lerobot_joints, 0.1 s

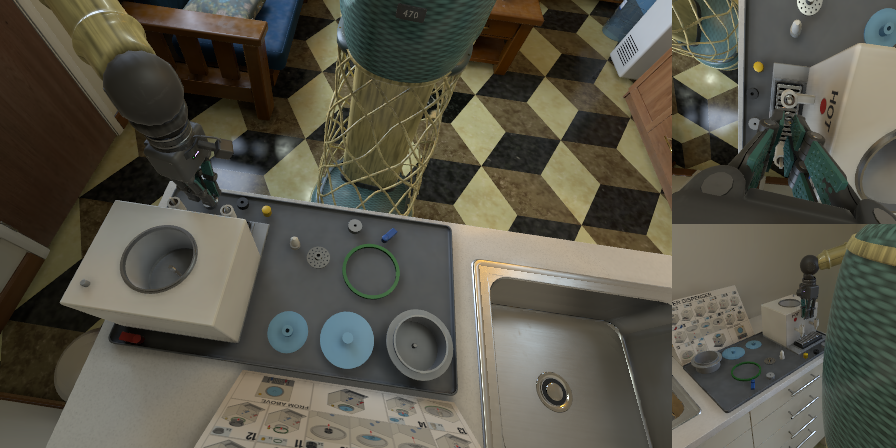R joints 116 59 54 117 96 72 -33, 646 -300 185, 0 1 -100, 100 -6 0, 12. Torso joints 811. Base. Camera 919 -3 708, -46 -6 -88, -24 97 6
{"j1.pos": 115.9, "j2.pos": 58.6, "j3.pos": 54.2, "j4.pos": 117.5, "j5.pos": 96.2, "j6.pos": 72.0, "j7.pos": -32.6, "grip.pos": 11, "t1.pos": 810.6, "forward.pos": 0.0, "left.pos": 0.0, "turn_left.pos": 0.0}

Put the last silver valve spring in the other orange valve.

{"j1.pos": 115.8, "j2.pos": 62.9, "j3.pos": 54.1, "j4.pos": 115.3, "j5.pos": 95.4, "j6.pos": 73.8, "j7.pos": -38.4, "grip.pos": 0, "t1.pos": 811.7, "forward.pos": 0.1, "left.pos": 0.0, "turn_left.pos": 0.0}
